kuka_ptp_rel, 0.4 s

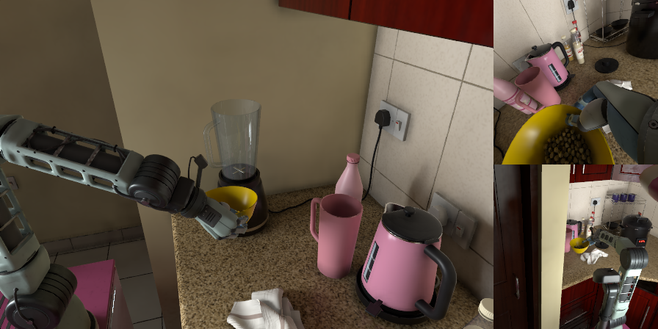R joints 11 -9 -11 116 21 26 50, 777 -213 210, 61 51 -60, 43 -85 -29, 0, tips 13 32 105, 18 41 105, 5 42 105, -12 40 103, -24 39 92. Camera 653 -804 682, 20 85 -48, 97 -25 -3

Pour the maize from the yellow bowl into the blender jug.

PTP_REL {A1 -1.81, A2 5.88, A3 -0.78, A4 -16.24, A5 3.18, A6 12.37, A7 -4.07}
